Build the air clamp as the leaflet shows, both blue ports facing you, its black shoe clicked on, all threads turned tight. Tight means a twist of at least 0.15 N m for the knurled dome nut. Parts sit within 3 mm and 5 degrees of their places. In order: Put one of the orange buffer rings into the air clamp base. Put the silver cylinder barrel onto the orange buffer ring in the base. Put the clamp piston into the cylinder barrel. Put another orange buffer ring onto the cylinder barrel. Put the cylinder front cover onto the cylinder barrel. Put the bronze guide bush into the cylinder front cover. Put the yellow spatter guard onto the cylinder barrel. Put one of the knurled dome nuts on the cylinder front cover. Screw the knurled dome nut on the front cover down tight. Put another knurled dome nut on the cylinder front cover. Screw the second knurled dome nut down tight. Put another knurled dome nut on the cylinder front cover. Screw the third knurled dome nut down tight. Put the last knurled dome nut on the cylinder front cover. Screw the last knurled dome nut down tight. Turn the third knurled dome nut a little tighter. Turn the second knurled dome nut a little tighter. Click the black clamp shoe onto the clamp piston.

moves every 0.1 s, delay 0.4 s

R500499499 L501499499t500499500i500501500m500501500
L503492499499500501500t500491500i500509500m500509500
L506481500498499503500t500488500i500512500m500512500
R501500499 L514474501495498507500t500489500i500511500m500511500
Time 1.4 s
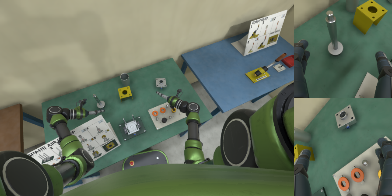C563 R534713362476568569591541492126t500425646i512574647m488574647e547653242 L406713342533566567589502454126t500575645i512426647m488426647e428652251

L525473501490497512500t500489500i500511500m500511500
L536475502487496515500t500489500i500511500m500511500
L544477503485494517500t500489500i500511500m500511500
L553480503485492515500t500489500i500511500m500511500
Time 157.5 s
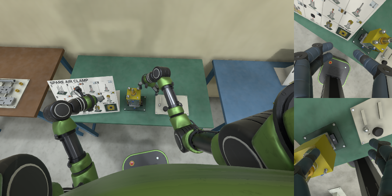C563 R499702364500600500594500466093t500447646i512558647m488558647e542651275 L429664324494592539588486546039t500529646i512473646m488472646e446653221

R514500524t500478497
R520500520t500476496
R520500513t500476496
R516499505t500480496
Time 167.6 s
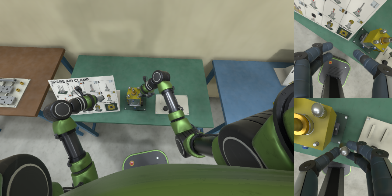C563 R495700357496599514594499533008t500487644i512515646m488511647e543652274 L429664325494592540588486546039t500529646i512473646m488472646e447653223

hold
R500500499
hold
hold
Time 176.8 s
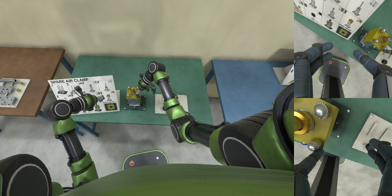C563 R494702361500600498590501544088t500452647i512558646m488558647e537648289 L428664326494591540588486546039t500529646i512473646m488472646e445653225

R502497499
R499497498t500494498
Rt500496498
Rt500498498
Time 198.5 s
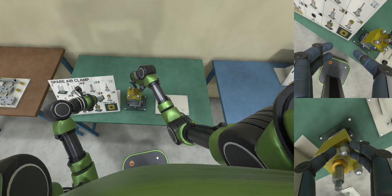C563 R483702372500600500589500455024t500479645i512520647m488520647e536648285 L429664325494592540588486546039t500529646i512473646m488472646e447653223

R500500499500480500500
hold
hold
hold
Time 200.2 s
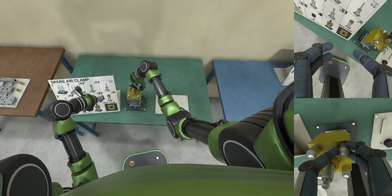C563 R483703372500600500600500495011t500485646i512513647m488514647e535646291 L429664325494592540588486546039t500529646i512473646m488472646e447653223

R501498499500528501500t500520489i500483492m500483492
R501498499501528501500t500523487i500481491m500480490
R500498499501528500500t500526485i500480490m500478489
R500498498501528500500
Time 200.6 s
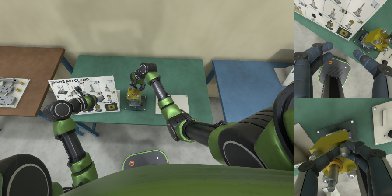C563 R483703371501600500596499473007t500487644i512511646m488511646e536647288 L429664325494592540588486546039t500529646i512473646m488472646e447653223

R500498498500527500500m500477488
R500498498500520500500m500476488
hold
hold
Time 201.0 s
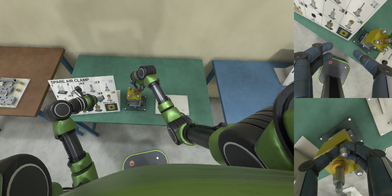C563 R483703372500600500585500447007t500487644i512510645m488512646e536648285 L429664325494592540588486546039t500529646i512473646m488472646e447653222

hold
hold
hold
Rt500520490i500486494m500481492
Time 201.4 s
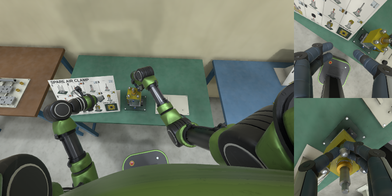C563 R483703372500600500573500431007t500487644i512510645m488513646e536649283 L429664325494592540588486546039t500529646i512473646m488472646e447653222

R500497497t500507497i500495498m500493498
Rt500499500i500501500m500501500
R500496497t500498500i500503500m500502500
Rt500498500i500504500m500503500
Rt500497500i500504500m500503500
Rt500495500i500507500m500504500
Rt500494501i500508500
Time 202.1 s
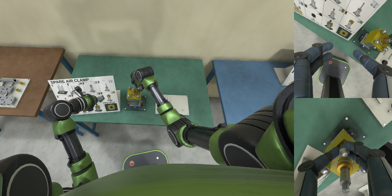C563 R483703372500600500572500430009t500486644i512510646m488514647e536649283 L429664325494592540588486546039t500529646i512473646m488472646e447653222

Rt500497501
Ri500502501
Rm500501500
hold
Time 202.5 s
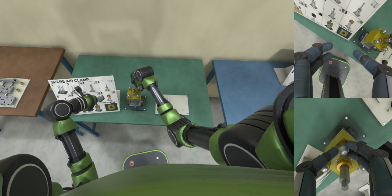C563 R483702372500600500571500430018t500482644i512516646m488518647e536649283 L429664325494592540588486546039t500529646i512473646m488472646e447653223

hold
R501499499
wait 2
R500487499500498500500
R499476499500494500500
R497470499500488500500
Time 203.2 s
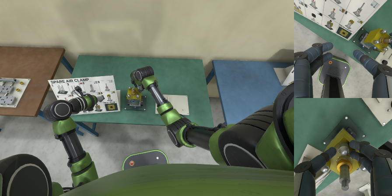C563 R483702372500600500572500430025t500478645i512521647m488520647e536649283 L429664325494592540588486546039t500529646i512473646m488472646e447653223

R495471499500481500500
R494474499500477500500
R493476499500474501500
R493479499500473501500
R493480500500473501500
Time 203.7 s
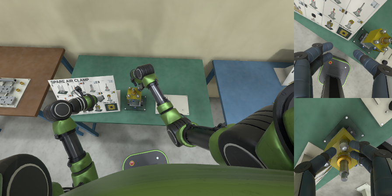C563 R482697372500600500575500434025t500478645i512521647m488520647e536649284 L429664325494592540588486546039t500529646i512473646m488472646e447653223

R493483499500473500500
R493485499500473500500
R492487499500473500500
R492489499500473500500
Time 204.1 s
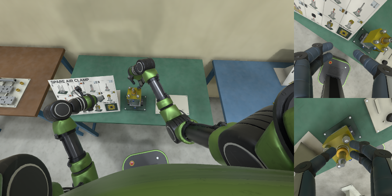C563 R480689372500600500589500455025t500478645i512521647m488520647e535647287 L429664325494592540588486546039t500529646i512473646m488472646e447653223

R492491500500473500500
R493494499499473500500
R493495499499473501500
R493498499499474501500
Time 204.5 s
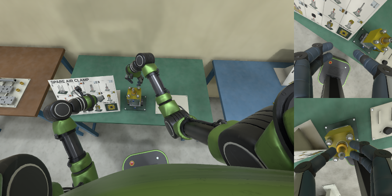C563 R478685371500600500598500482025t500478645i512521647m488520647e533645292 L429664325494592540588486546039t500529646i512473646m488472646e447653223

R493500499500474501500
R493502499500474500500
R493504499500473500500
R493507499500473500500
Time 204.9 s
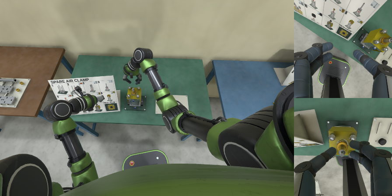C563 R475683371500600500599500511025t500478645i512521647m488520647e530642297 L429664325494592540588486546039t500529646i512473646m488472646e447653223

R493509499500473500500
R492512499500473500500
R492514498500473500500
R492515499500473500500
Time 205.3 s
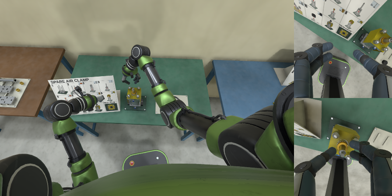C563 R473683372500600500592500538025t500478645i512521647m488520647e528639301 L429664325494592540588486546039t500529646i512473646m488472646e447653223

R493517498500474500500
R493517499500474500500
R494515498500478500500
R496512499500482500500
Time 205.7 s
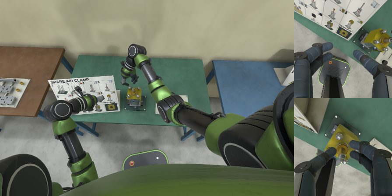C563 R471687372500600500578500563025t500478645i512521647m488520647e524635306 L429664325494592540588486546039t500529646i512473646m488472646e447653223

R498507499
R500504499500494500500
hold
hold
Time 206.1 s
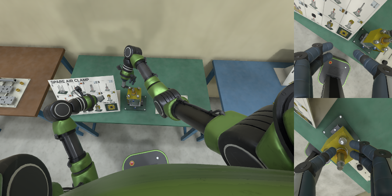C563 R468692371500600500558500582025t500478645i512521647m488520647e520631310 L429664325494592540588486546039t500529646i512473646m488472646e447653223

hold
hold
R501509499
R502518499
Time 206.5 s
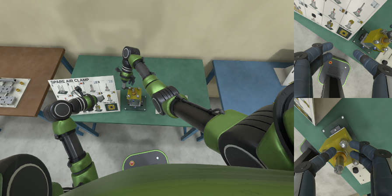C563 R468694371500600500549500587025t500478645i512521647m488520647e519629312 L429664325494592540588486546039t500529646i512473646m488472646e447653223

R502523499
R502522499
R502516499
hold
R501503499
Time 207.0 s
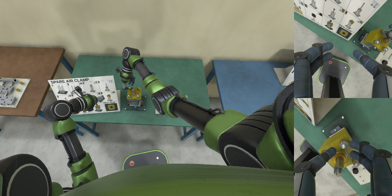C563 R468697371500600500549500587025t500478645i512521647m488520647e518628312 L429664325494592540588486546039t500529646i512473646m488472646e447653223

hold
hold
Rt500504500i500495500m500495500
Rt500505500i500494500m500494500
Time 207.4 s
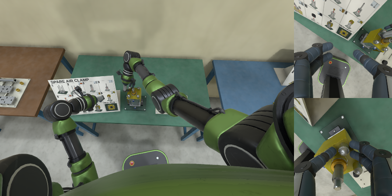C563 R468703371501600500549500587025t500478645i512521647m488520647e518627313 L429664325494592540588486546039t500529646i512473646m488472646e447653222

Rt500505500i500494500m500494500
Rt500505500i500494500m500494500
Rt500505500i500494500m500494500
R501499499500502501500t500499500i500499499m500494500
R500499499500508501500t500506498i500494498m500495498
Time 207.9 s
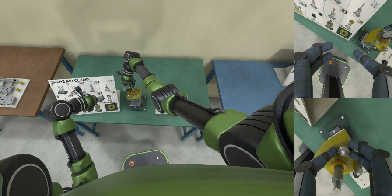C563 R468703372500600500549500587018t500481645i512517647m488517647e518627313 L429664325494592540588486546039t500529646i512473646m488472646e447653223

R500499499500516500500t500518491i500485493m500487493
R500499499500522500500t500523488i500481491m500484491
R500499499500526500500t500522489m500486493
R500498500500527500500i500481492m500488495
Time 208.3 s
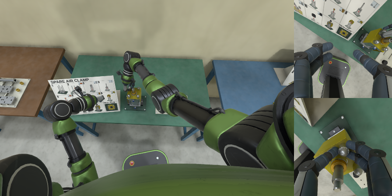C563 R468703372500600500550500587012t500484646i512514648m488512648e518627313 L429664325494592540588486546039t500529646i512473646m488472646e447653223

R501498500500527500500t500522489i500480491m500487494
R501498500500527501500
R501498500500527501500t500524488i500479490m500485493
R501498500500528501500t500526486i500477489m500483492
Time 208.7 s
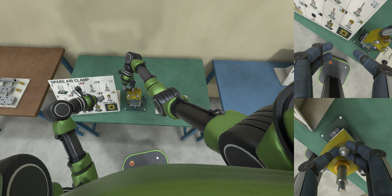C563 R468703371500600500565500576007t500486644i512513647m488509645e520631310 L429664325494592540588486546039t500529646i512473646m488472646e447653223

R501498500500527500500t500528484i500475488m500481491
R501498500500520500500
Ri500475487m500482491
hold
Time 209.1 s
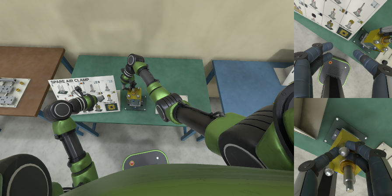C563 R468703372500600500584500554007t500486644i512513647m488509645e524635306 L429664325494592540588485546039t500529646i512473646m488472646e447653223

hold
hold
hold
hold
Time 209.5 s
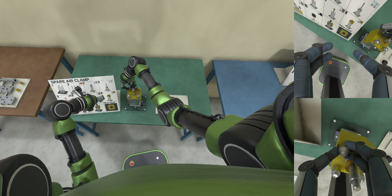C563 R468703372500600499594500533006t500486644i512513646m488508645e525638302 L429664325494592540588485546039t500529646i512473646m488472646e447653223

hold
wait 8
Rt500517492i500485494m500490496
R501498500501500500500t500502500i500498500m500499500
Rt500499500i500501500m500501500
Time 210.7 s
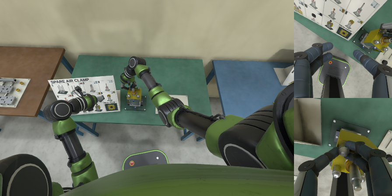C563 R468703372500600499595500531006t500486644i512513646m488508645e526638302 L429664325494592540588485546039t500529646i512473646m488472646e447653223

R501498499501498500500t500498500i500503500m500502500
R501499499500491500500t500497499i500503499m500503499
R501499499500483500500t500495500i500506500m500509500
R501500500500477500500t500494500i500505500m500511500
R500500499500474500500t500497501m500510501
R501500498500473500500m500504501
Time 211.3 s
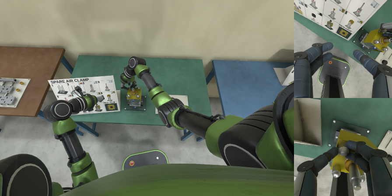C563 R468703372500600500595500532012t500483645i512515647m488510646e526639302 L429664325494592540588486546039t500529646i512473646m488472646e447653223

R500499498500473500500
R501499498500473500500
R500498499500472500500
R501499499499472500500
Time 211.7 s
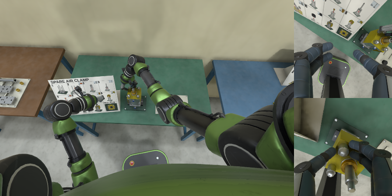C563 R468703372500600500585500553025t500478645i512520647m488521646e524636305 L429664325494592540588486546039t500529646i512473646m488472646e447653223

R501499499499474500500
R501498499499481500500
hold
R501499498500495500500
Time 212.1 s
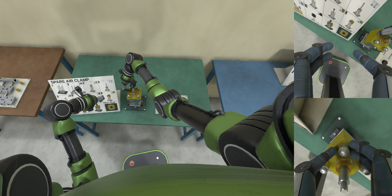C563 R468703372500600501566499575025t500478646i512520647m488521647e521632309 L429664325494592540588486546039t500529646i512473646m488472646e447653223

hold
hold
R501499499
Rt500505500i500495500m500496500
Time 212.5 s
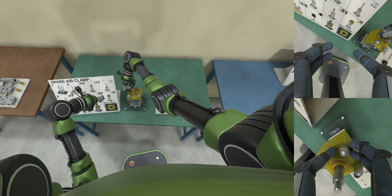C563 R468703371500600500550500587025t500478646i512520647m488521647e518627313 L429664325494592540588486546039t500529646i512473646m488472646e447653222

Rt500506500m500495500
R501499499500501500500t500506500i500494500m500495500
Rt500506500i500494500m500495500
R501499499500500500500t500506500i500494500m500495500
Rt500501500i500499500m500495500
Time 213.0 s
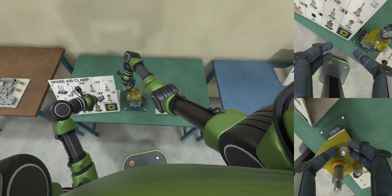C563 R468703372500600500549500587023t500479646i512520647m488520647e518627314 L429664325494592540588486546039t500529646i512473646m488472646e447653223

R501499499500501500500t500507497i500494498m500496498
R501500499500508500500t500519490i500485493m500488494
R501500499500516500500t500524487i500481491m500484492
R501499500500522500500
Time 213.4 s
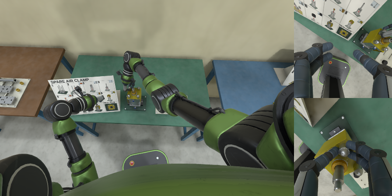C563 R468703372500600500550500587012t500485646i512514647m488515647e518627313 L429664325494592540588486546039t500529646i512473646m488472646e447653223

R501498500501526500500t500523488i500481491m500485493
R501498500501527501500t500525486i500479490m500482492
R502498500500528501500t500528484i500477489m500480491
R502498500500528501500t500529483i500476488m500479490
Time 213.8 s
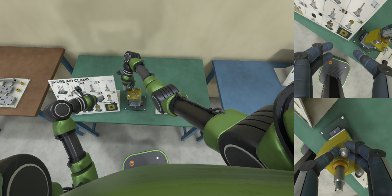C563 R468703371500600499555500584007t500487645i512512646m488512646e519628313 L429664325494592540588486546039t500529646i512473646m488472646e447653223

R502498500500528500500
R502498500500528500500
R502498500500526500500
R502498499500520500500
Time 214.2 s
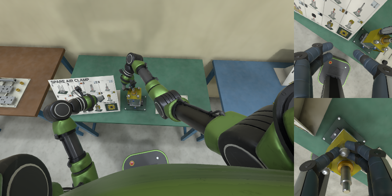C563 R468703372500600500575500566006t500488645i512512646m488511645e522633308 L429664325494592540588485546039t500529646i512473646m488472646e447653223

hold
R502498499
hold
hold
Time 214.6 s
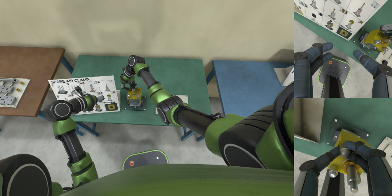C563 R468703372500600500591500541006t500488645i512512646m488511645e525637304 L429664325494592540588485546039t500529646i512473646m488472646e448653223

hold
Rt500515493i500488495m500490496
Rt500499500i500499500m500499500
Rt500499500i500501500m500501500
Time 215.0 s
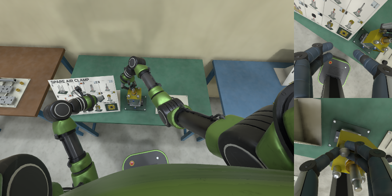C563 R468703372500600499595500532006t500488645i512512646m488511645e526638302 L429664325494592540588485546039t500529646i512473646m488472646e448653222

R502498499500499501500t500498500i500503500m500503500
R501499499500492501500t500498500i500504500m500504500
R501499499500484500500t500495499i500507499m500507500
R500499499501477500500t500495500i500506500
R501499499500474500500m500504501
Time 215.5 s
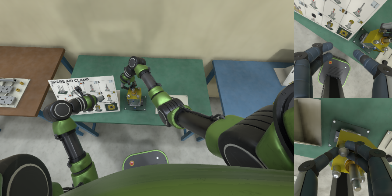C563 R468703372500600500595500532010t500485645i512513647m488512646e526638302 L429664325494592540588486546039t500529646i512473646m488472646e447653223

R500499498500473500500m500502501
R500499499500473500500
R501499498500473500500m500501500
R501499498500472500500
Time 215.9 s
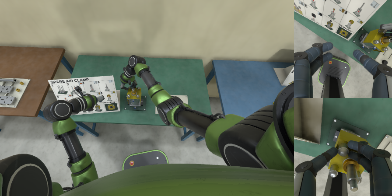C563 R468703372500600500590500543021t500480645i512519646m488518646e524637304 L429664325494592540588486546039t500529646i512473646m488472646e447653223

R501499499500472500500
R501499498500474500500
R500498499500481500500
hold
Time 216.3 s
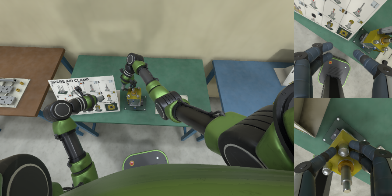C563 R468703372500600500574500567024t500478645i512520646m488520647e522633308 L429664325494592540588486546039t500529646i512473646m488472646e447653223

hold
hold
hold
hold
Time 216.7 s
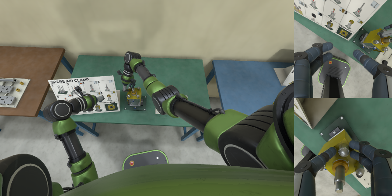C563 R468703372500600500553500585025t500478645i512520646m488520647e519628313 L429664325494592540588486546039t500529646i512473646m488472646e447653223

Rt500505500i500495500m500495500
hold
Rt500505500i500495500m500495500
Rt500505500i500495500m500495500
Rt500505500i500495500m500495500
